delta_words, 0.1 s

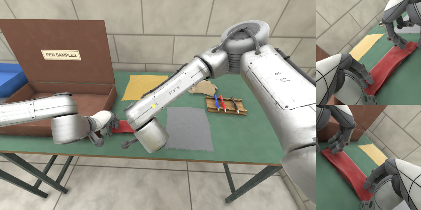R -48 511 365, 2 98 19, -20 -18 96, 25, tips 15 29 134, 25 71 135, 7 71 135, -11 44 72. L -203 512 376, 1 98 19, -34 18 -92, 25, tips 15 -30 135, 25 -71 135, 7 -71 135, -11 -72 131. Base. Camera 1372, 0 69 73, 100 0 0

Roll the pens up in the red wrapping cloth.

R left 1 down 9 away 3 tipnear 5t500500500m500500500r500500500 L right 1 down 9 away 2 tipnear 5 open 1t500500500i500500500m500500500r500500500 B500500500
